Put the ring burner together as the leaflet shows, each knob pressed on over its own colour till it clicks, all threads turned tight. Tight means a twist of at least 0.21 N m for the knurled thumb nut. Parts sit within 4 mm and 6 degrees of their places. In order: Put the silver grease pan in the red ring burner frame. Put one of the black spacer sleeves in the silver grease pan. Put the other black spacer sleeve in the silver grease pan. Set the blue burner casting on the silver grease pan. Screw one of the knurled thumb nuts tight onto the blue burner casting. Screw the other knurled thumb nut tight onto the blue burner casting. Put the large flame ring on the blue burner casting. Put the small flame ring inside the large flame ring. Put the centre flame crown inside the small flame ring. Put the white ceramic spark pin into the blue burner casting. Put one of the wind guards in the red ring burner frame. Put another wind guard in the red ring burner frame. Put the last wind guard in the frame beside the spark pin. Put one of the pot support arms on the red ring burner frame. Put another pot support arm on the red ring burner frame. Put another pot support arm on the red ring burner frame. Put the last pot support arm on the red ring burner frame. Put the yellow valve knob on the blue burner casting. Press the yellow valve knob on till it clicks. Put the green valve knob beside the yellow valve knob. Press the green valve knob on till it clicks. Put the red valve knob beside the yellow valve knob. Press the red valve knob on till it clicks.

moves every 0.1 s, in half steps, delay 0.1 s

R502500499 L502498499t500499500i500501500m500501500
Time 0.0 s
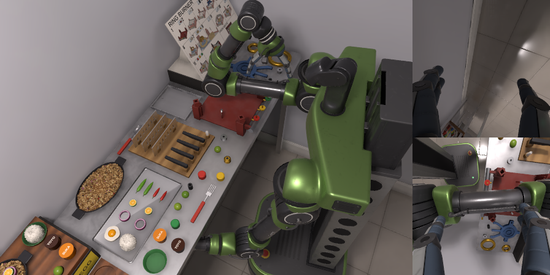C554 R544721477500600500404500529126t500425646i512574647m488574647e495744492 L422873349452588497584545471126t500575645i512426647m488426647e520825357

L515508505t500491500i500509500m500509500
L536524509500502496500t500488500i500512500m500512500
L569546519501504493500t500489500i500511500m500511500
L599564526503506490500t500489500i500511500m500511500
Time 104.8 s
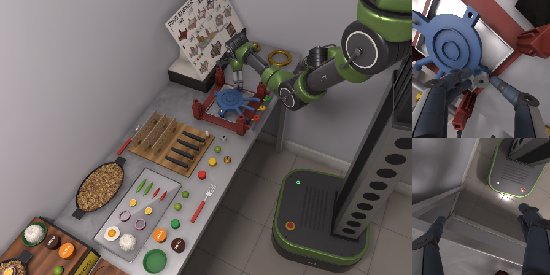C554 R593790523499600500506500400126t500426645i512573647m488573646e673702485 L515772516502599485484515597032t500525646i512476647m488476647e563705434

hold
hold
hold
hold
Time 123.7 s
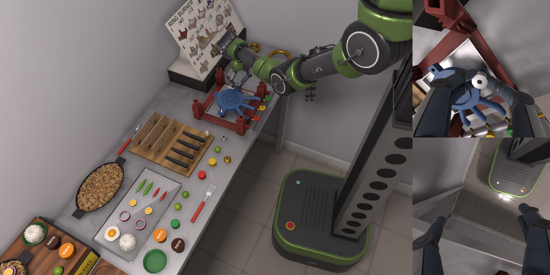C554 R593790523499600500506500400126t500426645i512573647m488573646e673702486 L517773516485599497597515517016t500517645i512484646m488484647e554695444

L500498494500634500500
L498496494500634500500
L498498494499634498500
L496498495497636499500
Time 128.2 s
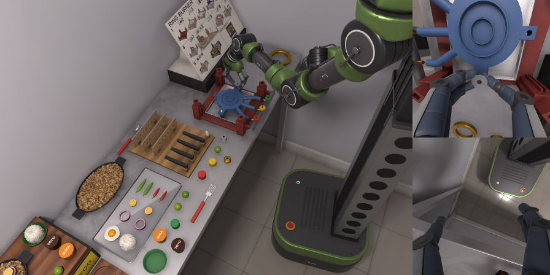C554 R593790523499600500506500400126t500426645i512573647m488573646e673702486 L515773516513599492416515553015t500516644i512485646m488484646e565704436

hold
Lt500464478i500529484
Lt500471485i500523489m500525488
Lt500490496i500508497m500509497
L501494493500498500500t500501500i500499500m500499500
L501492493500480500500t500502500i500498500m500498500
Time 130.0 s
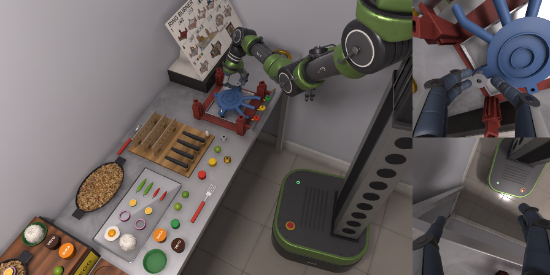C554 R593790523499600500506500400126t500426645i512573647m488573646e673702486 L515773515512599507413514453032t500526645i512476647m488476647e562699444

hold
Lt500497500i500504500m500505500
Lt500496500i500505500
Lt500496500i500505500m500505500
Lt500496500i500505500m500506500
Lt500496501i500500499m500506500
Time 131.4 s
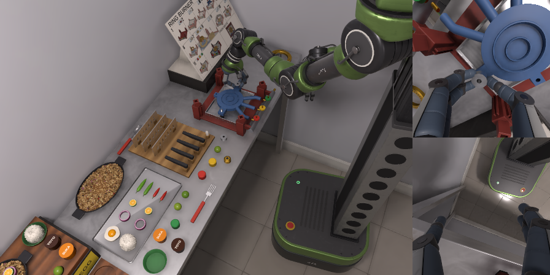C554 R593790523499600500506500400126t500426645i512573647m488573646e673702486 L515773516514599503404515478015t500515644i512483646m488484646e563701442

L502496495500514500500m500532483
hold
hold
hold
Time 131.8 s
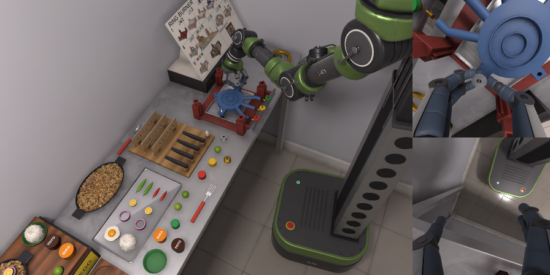C554 R593790523499600500506500400126t500426645i512573647m488573646e673702486 L515773516514599502402515484015t500515644i512483646m488484646e564701441

hold
Lt500481491i500516494m500517493
Lt500501500i500501500m500501500
Lt500501500i500499500m500499500
L502494495t500502500i500498500m500497500
L502484495t500502500i500497500m500496500
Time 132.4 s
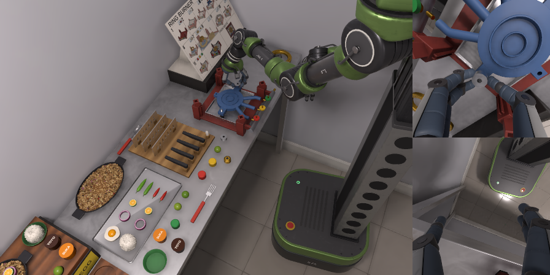C554 R593790523499600500506500400126t500426645i512573647m488573646e673702486 L515773516514599502402515485019t500518644i512481646m488483647e564701441

L502464495500500500500t500507500i500492500m500491499
L501430491498490501500t500510501i500493500m500491499
L499402487496476500500t500508501
L495406476491448499500t500504501m500497500
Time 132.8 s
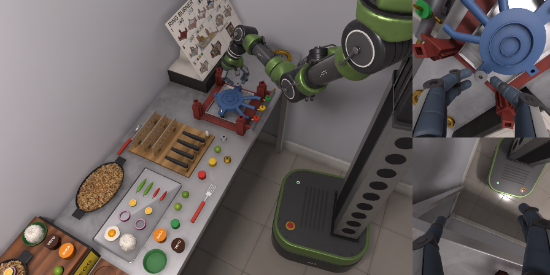C554 R593790523499600500506501400126t500426645i512573647m488573646e673702486 L515766515514599502403514483034t500526645i512474646m488474646e564702440

L493430466487420499500
L488462460485402500500
L483486459486392502500
L472506468491390504500
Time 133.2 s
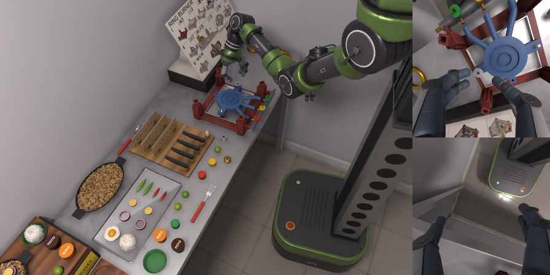C554 R593790523499600500506500400126t500426645i512573647m488573646e673702485 L514756510514599502418513444038t500528645i512473646m488472646e562700442

L460514482499390507500
L449522493508390510500
L444526501515392509500
L444526501518392508500
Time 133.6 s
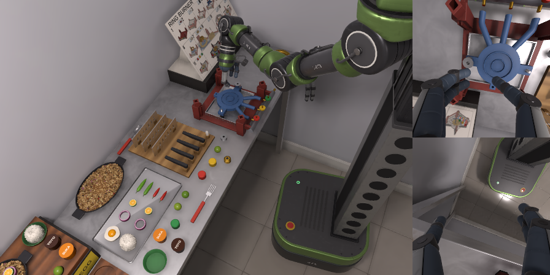C554 R593790523499600500506500400126t500426645i512573647m488573646e673702486 L507759508507599509464511407038t500528645i512473646m488472646e556695446

L450524499519392505500
L458522491520390502500
L462518486519390499500
L469514478515390494500
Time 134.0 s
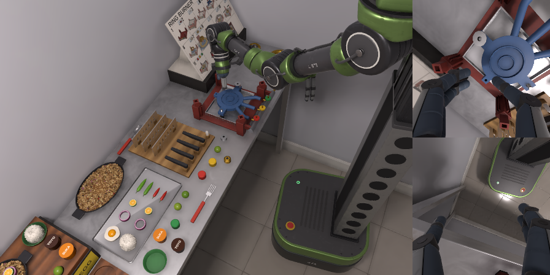C554 R593790523499600500506500400126t500426645i512573647m488573646e673702486 L498763508494597521528522407038t500528645i512473646m488472646e549692445

L474512474511390491500
L482510466507390486500
L488508460506390482500
L495504450502390480500
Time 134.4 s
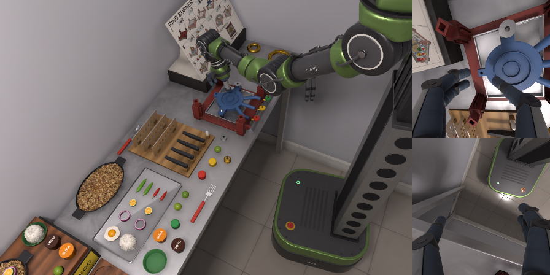C554 R593790523499600500506500400126t500426645i512573647m488573646e673702485 L495765505487597521572524435038t500528645i512473646m488472646e546693441

L502500443496390476500
L511498433493392473500
L517496421488392470500
L527494407483394468500
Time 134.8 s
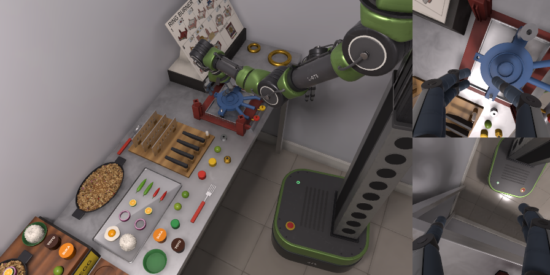C554 R593790523499600500506500400126t500426645i512573647m488573646e673702485 L495765494490599511599510495038t500528645i512473646m488472646e547699431

L534494398476394469500
L538494392473394472500
L535496395471394477500
L523500408476392488500
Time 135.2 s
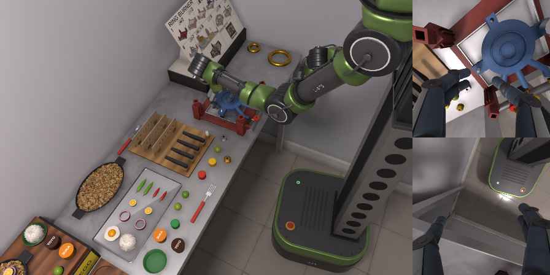C554 R593790523499600500506500400126t500426645i512573647m488573646e673702485 L500765480502600498590499544038t500528645i512473646m488472646e550705422

L511504426481390497500
L501508439484388504500
L496508448487388510500
L491510452487388512500
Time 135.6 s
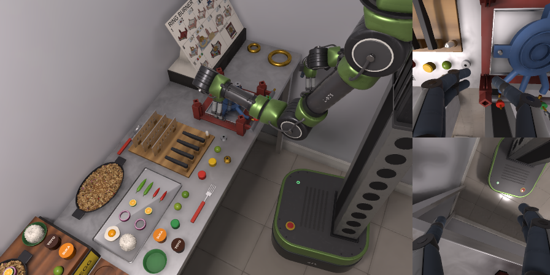C554 R593790523499600500506501400126t500426645i512573647m488573646e673702485 L501766467508599490542506591038t500528645i512473646m488472646e562713410

L492512454488388513500
L490522454489388515500
L491538456489392515500
L491568463491412515500
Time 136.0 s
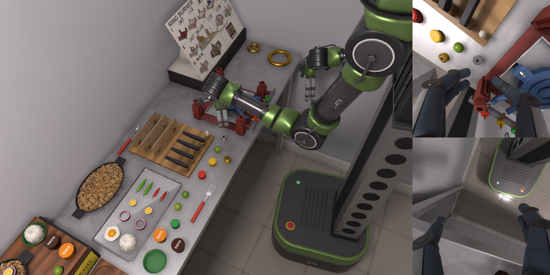C554 R593790523499600500506501400126t500426645i512573647m488573646e673702485 L499769460508599488481514597038t500528645i512473646m488472646e571716404

L495588472494434511500
L498584484497462508500
L501562491
L501534497
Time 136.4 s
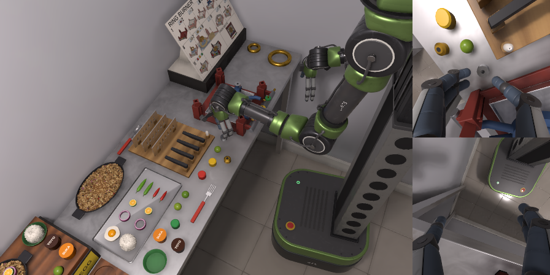C554 R593790522499600501506501400126t500426645i512573647m488573646e673702486 L499781456508599487455515588038t500528645i512473646m488472646e575717402

hold
L502504499500498500500
hold
hold
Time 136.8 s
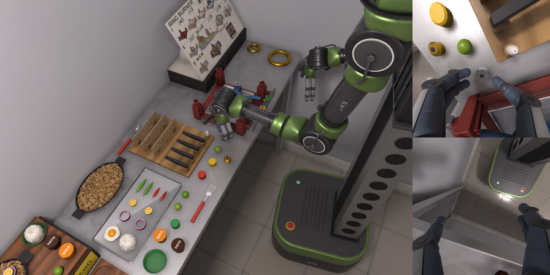C554 R593790523499600500506501400126t500426645i512573647m488573646e673702486 L499784456507599487453515587038t500528645i512473646m488472646e575717401

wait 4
L501500502
hold
hold
hold
L500508500500502500500t500496500i500503500m500503500
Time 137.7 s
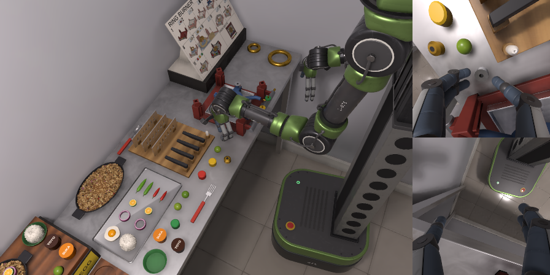C554 R593790523499600500506501400126t500426645i512573647m488573646e673702486 L499784457507599487453515587038t500528645i512473646m488472646e575717402

L500516500t500495500i500504500m500504500
L500524500i500504500m500504500
L499526498t500495500i500504500m500504500
L499520498t500495500i500504500m500504500
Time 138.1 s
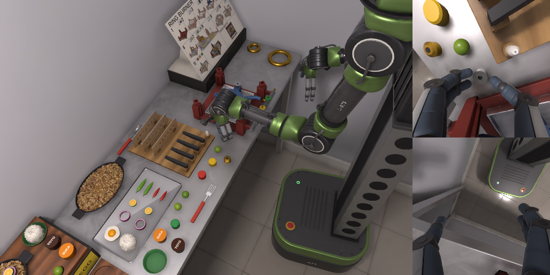C554 R593790523499600501506501400126t500426645i512573647m488573646e673702486 L498787457508599487453515587029t500523645i512477646m488476646e574717402

L499512498t500495500i500504500m500504500
Lt500495500i500504500m500504500
Lt500495500i500504500m500504500
Lt500501500i500501500m500499500
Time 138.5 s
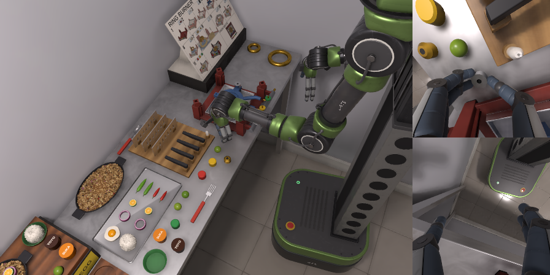C554 R593790523499600500506501400126t500426645i512573647m488573646e673702486 L498789457507599487453515587020t500518646i512481647m488480647e574717402

Lt500492497i500505498m500505498
Lt500484493i500512496m500512496
L502496499t500477489i500517494m500518494
L503482501t500479490i500517494m500517494
L504462505501502502500m500518493
L510436530501504502500
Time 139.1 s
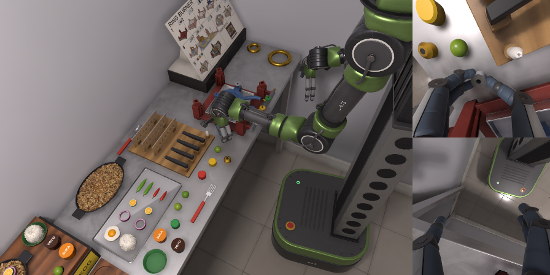C554 R593790523499600500506501400126t500426645i512573647m488573646e673702486 L498788457507599487453515587016t500515644i512482646m488481646e574717402

L519414561500506500500m500517494
L527402593500508500500
L535402611500508500500
L539406620500510500500
